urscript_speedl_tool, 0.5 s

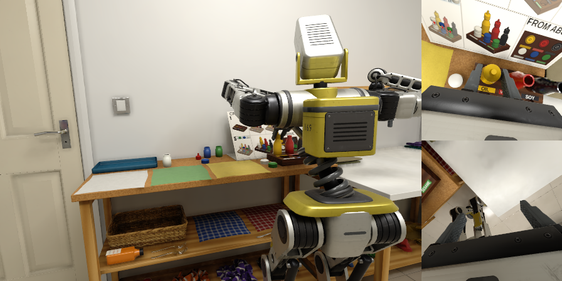R 716 109 1018, 0 100 0, 98 0 -22, 110. L 345 176 1207, -15 80 58, 97 0 25, 37. Base. Camera 301, -1 15 99, 100 4 0

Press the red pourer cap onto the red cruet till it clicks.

speedl(in_tool([0.000, 0.000, 0.000, 0.00, 0.00, 0.00]), a=5) # right
rq_move(0) # right
speedl(in_tool([-0.001, -0.002, -0.041, 0.00, 0.00, 0.00]), a=5) # left
rq_move(154) # left
set_base([0.000, 0.000, 0.000])
